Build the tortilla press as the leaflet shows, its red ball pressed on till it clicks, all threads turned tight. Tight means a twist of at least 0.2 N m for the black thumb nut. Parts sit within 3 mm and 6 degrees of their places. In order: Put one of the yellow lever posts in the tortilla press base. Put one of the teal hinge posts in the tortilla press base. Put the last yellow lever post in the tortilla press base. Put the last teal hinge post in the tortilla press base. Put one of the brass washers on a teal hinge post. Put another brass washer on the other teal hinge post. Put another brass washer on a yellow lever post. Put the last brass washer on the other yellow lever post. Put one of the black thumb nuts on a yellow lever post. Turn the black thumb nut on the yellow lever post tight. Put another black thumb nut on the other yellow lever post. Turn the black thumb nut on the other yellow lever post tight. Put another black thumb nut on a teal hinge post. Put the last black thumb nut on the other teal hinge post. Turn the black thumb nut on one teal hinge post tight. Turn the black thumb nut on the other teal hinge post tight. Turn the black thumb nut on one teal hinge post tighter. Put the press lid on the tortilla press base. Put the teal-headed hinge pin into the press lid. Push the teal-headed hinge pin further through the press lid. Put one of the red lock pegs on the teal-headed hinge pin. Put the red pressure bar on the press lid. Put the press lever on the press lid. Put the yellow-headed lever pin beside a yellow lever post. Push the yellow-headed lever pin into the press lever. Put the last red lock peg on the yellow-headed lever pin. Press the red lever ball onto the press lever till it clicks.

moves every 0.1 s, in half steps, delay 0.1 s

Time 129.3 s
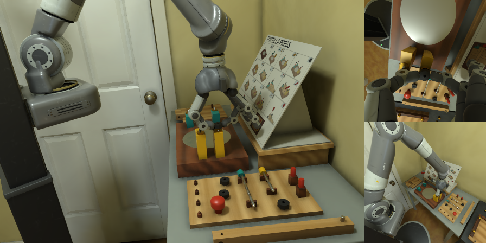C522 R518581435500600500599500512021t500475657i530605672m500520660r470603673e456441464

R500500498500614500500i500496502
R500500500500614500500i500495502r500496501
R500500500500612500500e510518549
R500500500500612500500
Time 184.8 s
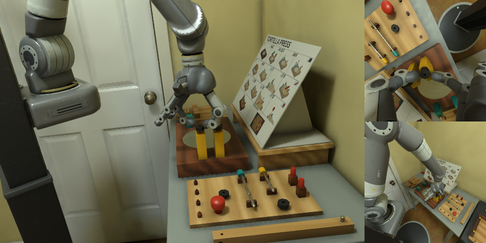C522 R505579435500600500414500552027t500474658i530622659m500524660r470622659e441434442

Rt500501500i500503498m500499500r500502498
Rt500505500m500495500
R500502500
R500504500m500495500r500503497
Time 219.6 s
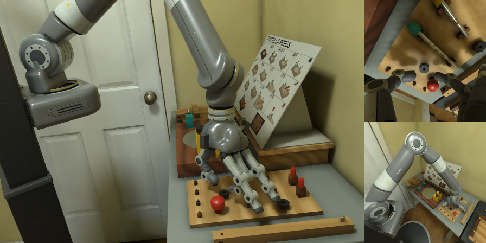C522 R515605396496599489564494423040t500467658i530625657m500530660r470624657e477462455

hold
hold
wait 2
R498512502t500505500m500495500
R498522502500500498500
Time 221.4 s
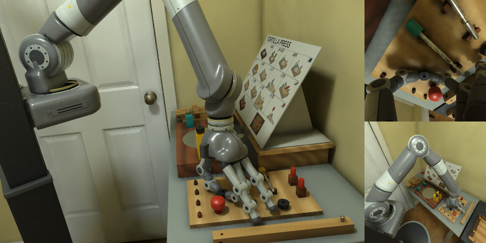C522 R515611396497599488564493423020t500475657i530617663m500519659r470617663e479465453

Rt500506498i500492506r500492505
Ri500492505r500492505
R500498500i500492505r500492505
R500482500i500492505r500493504
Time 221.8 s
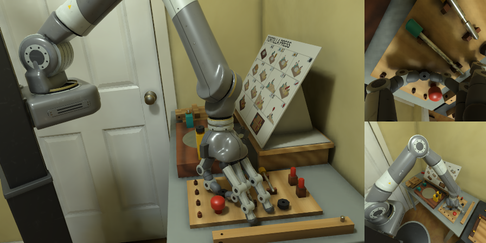C522 R515611396497599488564493423020t500475658i530607670m500519660r470607669e479465453

R500464506500494502500i500492505r500493504
R504444522502474504500i500493504r500493504
R507432538506454503500
R510428547506438505500r500494503
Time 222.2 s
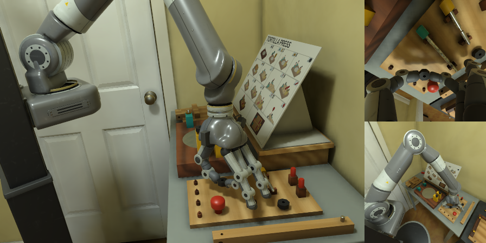C522 R516602399497599489574495433020t500475658i530600674m500519660r470600673e476460455

R510432551507430507500
R515434557508430505500
R513436559508430505500i500498500r500498501
R511442563506428505500
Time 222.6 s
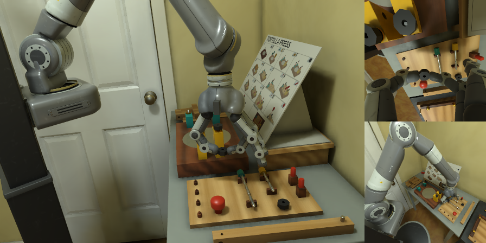C522 R519585413498600494599501486020t500475658i530598675m500519660r470596675e462446456

R510448571506428503500i500498501
R511456579508430503500i500498501
R509464584508430503500
R508474592506430501500
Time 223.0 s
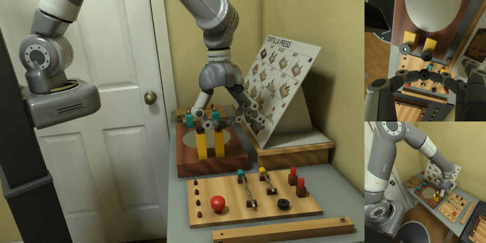C522 R521575430498600498591502540020t500475658i530595676m500519660r470595676e453439457

R506482600506428500500
R503488604508428499500
R503494604508430499500
R502500602506430498500
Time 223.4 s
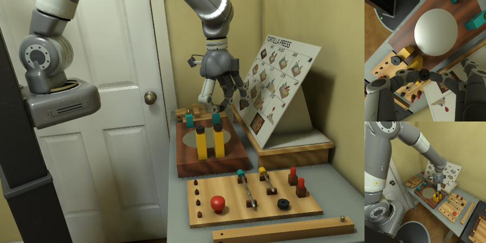C522 R522572453499600502556499583020t500475658i530595676m500519660r470595676e449437460

R504504600506430498500
R502506598506430496500e505504516
R502510594508428495500e509506515
R500514592508428495500e513510509
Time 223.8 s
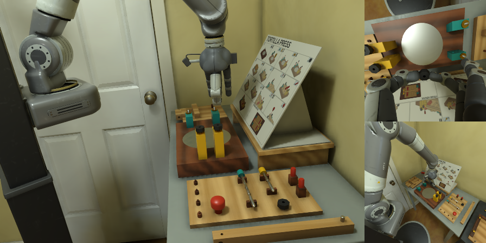C522 R523573475500600505504495600020t500475658i530595676m500519660r470595676e450437463

R501518590505430494500e517512507
R501520588505430492500
R499518590505430492500
R499518586505430492500
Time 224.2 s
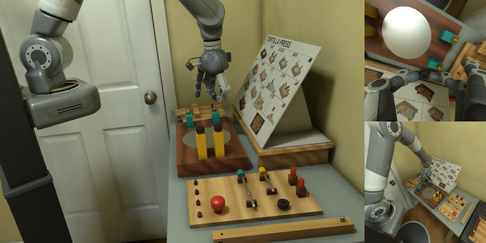C522 R523578495501600509451493587020t500475658i530595676m500519660r470595676e455440465

R501520580505436494500
R500528552504460496500
R500532522502482496500
R498520504
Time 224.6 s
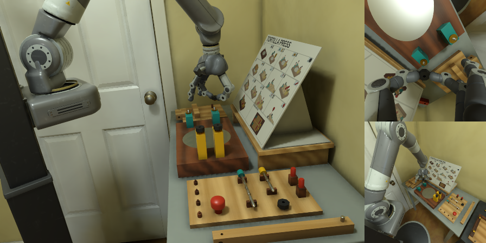C522 R523584507501599511425494565020t500475658i530595676m500519660r470595676e460445467

R500506500502500500500
hold
hold
hold
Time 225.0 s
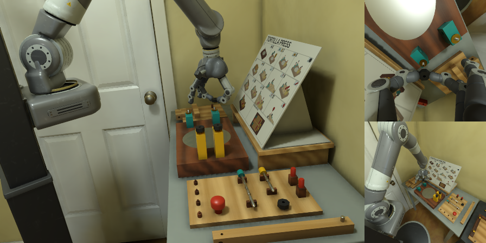C522 R523584507502599512424493565020t500475658i530595676m500519660r470595676e461445467

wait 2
R498500496500502500500
R496504494500504500500
R495506492500504500500
R495508492500504500500
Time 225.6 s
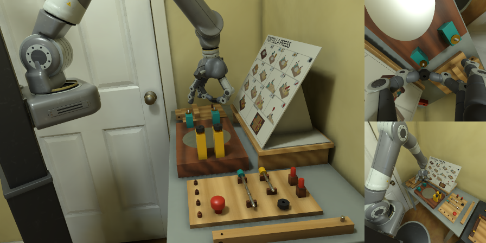C522 R522585506502599512426493567020t500475658i530595676m500519660r470595676e461445466

R495506492500504500500
R496506494
R498508498500502500500
R500508500
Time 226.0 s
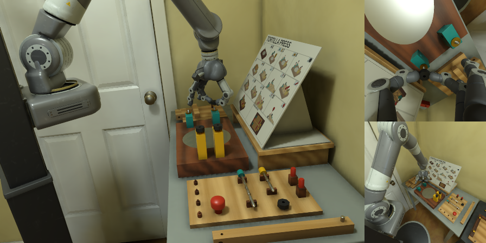C522 R522586505502599512427493568020t500475658i530595676m500519660r470595676e461445466

R500508500
R500506500
R500506500
R500506500
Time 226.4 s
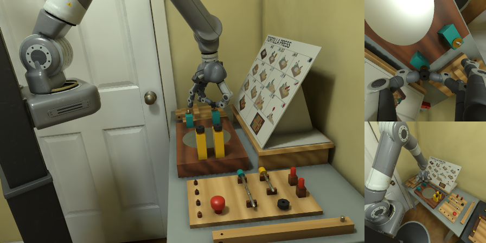C522 R522588505502599512428493569020t500475658i530595676m500519660r470595676e462446466

R500506500
R500506500
R500506500
hold
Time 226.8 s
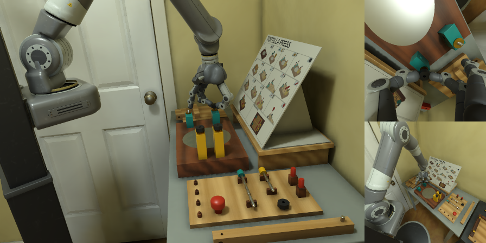C522 R522590505502599512428493569020t500476658i530595676m500519660r470595676e463447466

hold
R502502500500538500500
R502502500500576500500
R502500500500588500500
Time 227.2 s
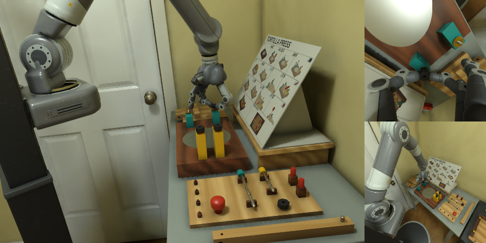C522 R522590505504599512443493582019t500476657i530595676m500519660r470595676e461445470

R502502500500588500500
R502502500500588500500
R502502500498588500500
R502502500498590500500
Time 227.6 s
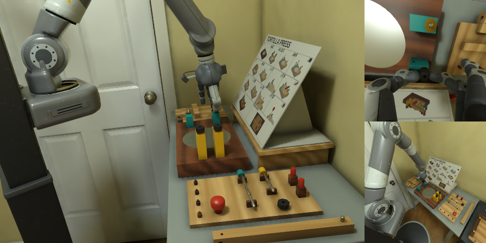C522 R522590505511599507507493599019t500476657i530595676m500519660r470595676e456444482

R502502498500582500500e477504564
R502500498500550500500
hold
R502502500500502500500
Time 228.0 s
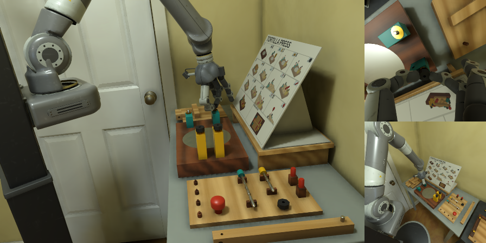C522 R522590505512599501552493585019t500476657i530595676m500519660r470595676e453445491

hold
Rt500504499m500492496
R502500500t500501500m500497499
Rt500499500m500501500
R500498500t500498500m500502500
